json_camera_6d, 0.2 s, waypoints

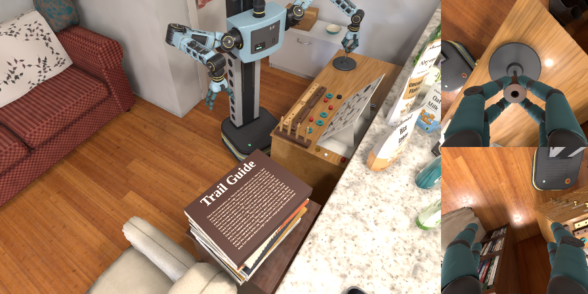R -2 -234 1463, 8 63 77, 86 -44 27, 112, tips 19 -66 131, 19 66 131, -19 66 131, -19 -66 131. L 863 -663 1964, 8 63 77, 100 -7 -5, 8, tips 20 12 129, 19 -12 130, -19 -11 130, -19 12 130. Base. Camera 1972, -8 -63 -77
{"right": {"position": [-0.002, -0.234, 1.463], "rotation": [-0.511, -0.640, 0.574, 0.856, -0.439, 0.273], "gripper": 0.112, "thumb": [0.019, -0.066, 0.131], "index": [0.019, 0.066, 0.131], "middle": [-0.019, 0.066, 0.131], "ring": [-0.019, -0.066, 0.131]}, "left": {"position": [0.863, -0.663, 1.964], "rotation": [-0.020, -0.770, 0.638, 0.997, -0.067, -0.049], "gripper": 0.008, "thumb": [0.020, 0.012, 0.129], "index": [0.019, -0.012, 0.130], "middle": [-0.019, -0.011, 0.130], "ring": [-0.019, 0.012, 0.130]}, "base": [0.000, 0.000, 0.000]}

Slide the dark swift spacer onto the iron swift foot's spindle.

{"right": {"position": [-0.001, -0.234, 1.463], "rotation": [-0.511, -0.639, 0.575, 0.856, -0.439, 0.273], "gripper": 0.112, "thumb": [0.019, -0.066, 0.131], "index": [0.019, 0.066, 0.131], "middle": [-0.019, 0.066, 0.131], "ring": [-0.019, -0.066, 0.131]}, "left": {"position": [0.867, -0.642, 1.990], "rotation": [-0.020, -0.770, 0.637, 0.996, -0.069, -0.051], "gripper": 0.000, "thumb": [0.019, 0.001, 0.124], "index": [0.019, 0.008, 0.119], "middle": [-0.019, 0.008, 0.120], "ring": [-0.019, -0.009, 0.120]}, "base": [0.000, 0.000, 0.000]}
